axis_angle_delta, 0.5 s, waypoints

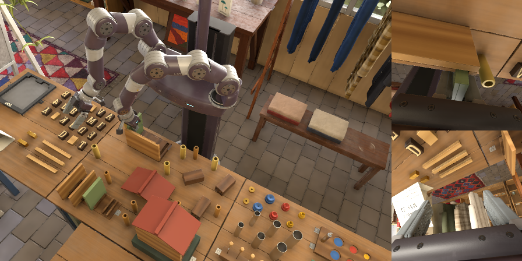R 460 -378 235, 64 -30 -70, 42 91 0, 94. L 280 -173 115, -24 -1 -97, 1 -100 1, 18. Base. Camera 982 500 1352, -55 -26 -80, -49 87 6

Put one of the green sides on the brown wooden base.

right position: 0.0 0.0 0.0
left position: 0.0 0.2 -0.2; rotation: -0.19 0.11 -0.98 2.3; gripper: 0.9
base: 0.0 0.0 0.0
